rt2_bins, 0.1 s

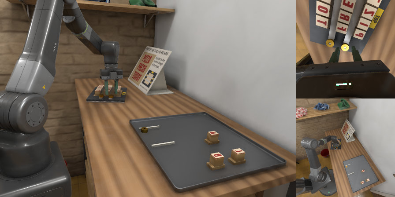R 476 313 55, 0 0 -100, 99 -11 0, 38. Base. Camera 78 -677 365, 51 80 -31, 85 -52 5

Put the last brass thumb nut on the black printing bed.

0 127 114 131 128 128 147 167 128 128 128
